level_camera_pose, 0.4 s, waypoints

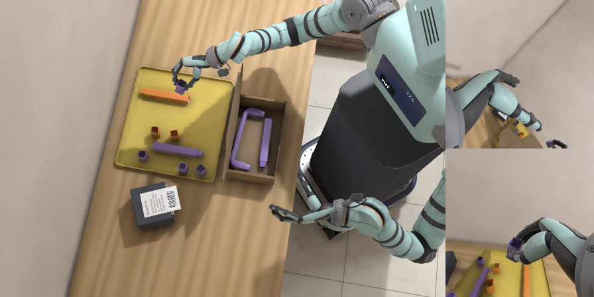R -150 1527 676, -41 72 -55, -88 -18 43, 20, tips 13 23 104, 17 56 105, 4 55 105. L 130 1345 307, -70 -1 71, 71 -11 70, 81, tips 13 10 103, 18 -89 104, 3 -89 105. Base. Camera 2567, -2 95 30, 100 2 0
R463882419459572445412482543020t500500500i500500500m500500500 L533836327430499571571489570081t500500500i500500500m500500500 B500500500

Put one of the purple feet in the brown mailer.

R478867405456571445412479544005t501519494i500489497m500492497
